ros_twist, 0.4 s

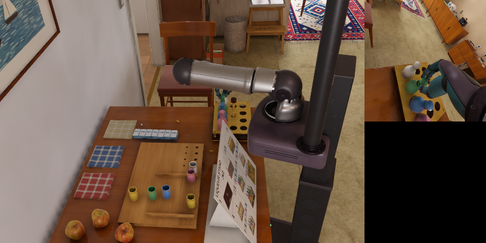R 406 -384 160, 0 0 -100, -47 -88 0, 17, tips 15 31 124, 23 63 125, 6 63 125, -10 43 56, -22 41 51. Base. Camera -72 1106 1200, 34 -72 -61, -92 -38 -7

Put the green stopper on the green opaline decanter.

twist: {linear: {x: 0.000, y: -0.001, z: -0.022}, angular: {x: 0.00, y: 0.00, z: 0.00}}
gripper: {position: 0.003}
thumb: {thumb_x: 0.002, thumb_y: -0.004, thumb_z: 0.002}
index: {index_x: 0.000, index_y: 0.000, index_z: 0.000}
middle: {middle_x: 0.000, middle_y: 0.000, middle_z: 0.000}
ring: {ring_x: 0.000, ring_y: 0.000, ring_z: 0.000}
little: {little_x: 0.000, little_y: 0.000, little_z: 0.000}
cmd_vel: {linear: {x: 0.000, y: 0.000}, angular: {z: 0.000}}
